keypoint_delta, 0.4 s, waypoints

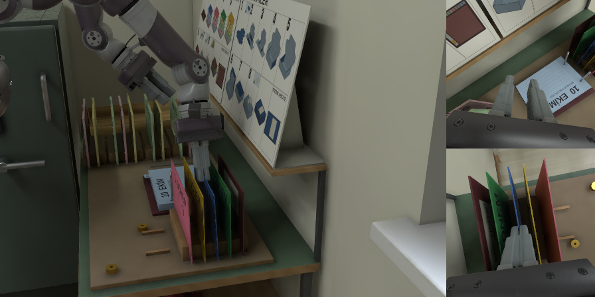R -50 469 1024, 10 92 -37, -97 1 -24, 1. L -151 377 1318, 73 68 -4, -39 37 -84, 24. Base. Camera 1391, -1 37 93, 100 2 0

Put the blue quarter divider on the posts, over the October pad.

R491363541497497494506497495 B500500500
